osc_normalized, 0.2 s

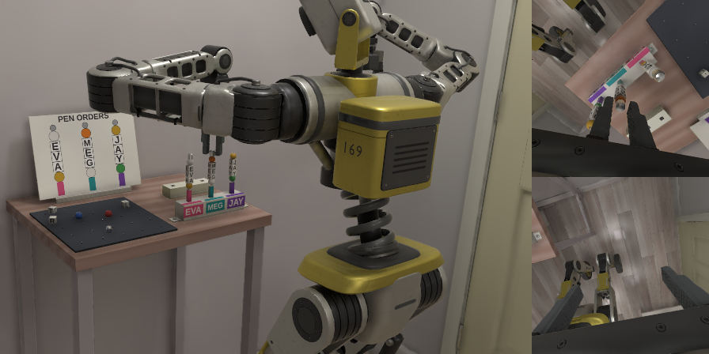R 278 -275 271, 0 0 -100, 0 -100 0, 110. L 373 94 153, 0 0 -100, 80 60 0, 21. Base. Camera -796 860 501, 75 -60 -28, -61 -79 6

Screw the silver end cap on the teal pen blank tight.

[0.000, 0.000, 0.000, 0.000, 0.000, 0.000, -1.00, 0.000, 0.000, 0.000, -0.001, 0.000, 0.184, 0.51, 0.000, 0.000, 0.000]
